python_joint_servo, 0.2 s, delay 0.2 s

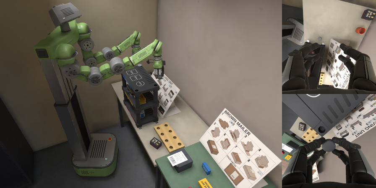R joints -18 56 39 21 53 -141 -1, 675 -11 1192, 12 0 -99, 29 96 3, 16, tips 19 -16 146, 18 16 146, -18 16 146, -18 -17 146. L joints 30 1 85 30 113 157 -64, 481 432 1088, 0 0 -100, 83 55 0, 55, tips 18 36 147, 18 -35 147, -18 -35 146, -18 36 147. Torso joints 797. Base. Camera 581 -1281 2022, -3 78 -62, 100 2 -3
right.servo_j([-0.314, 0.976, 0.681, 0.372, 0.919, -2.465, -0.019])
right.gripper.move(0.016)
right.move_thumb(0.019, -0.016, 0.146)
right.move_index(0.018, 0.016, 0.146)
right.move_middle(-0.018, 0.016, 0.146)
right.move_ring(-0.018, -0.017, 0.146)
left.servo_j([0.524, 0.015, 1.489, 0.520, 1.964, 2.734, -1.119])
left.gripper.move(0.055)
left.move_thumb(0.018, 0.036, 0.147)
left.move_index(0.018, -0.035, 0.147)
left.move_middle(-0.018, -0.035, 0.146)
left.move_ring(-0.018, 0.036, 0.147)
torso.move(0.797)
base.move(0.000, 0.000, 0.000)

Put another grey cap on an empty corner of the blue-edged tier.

right.servo_j([-0.310, 0.982, 0.671, 0.372, 0.918, -2.460, -0.025])
right.gripper.move(0.001)
right.move_thumb(0.019, -0.008, 0.143)
right.move_index(0.020, 0.004, 0.141)
right.move_middle(-0.016, 0.003, 0.141)
right.move_ring(-0.016, -0.005, 0.142)
left.servo_j([0.520, 0.017, 1.487, 0.520, 1.962, 2.734, -1.115])
left.gripper.move(0.056)
left.move_index(0.018, -0.036, 0.147)
left.move_middle(-0.018, -0.036, 0.146)
base.move(-0.027, 0.028, -0.066)
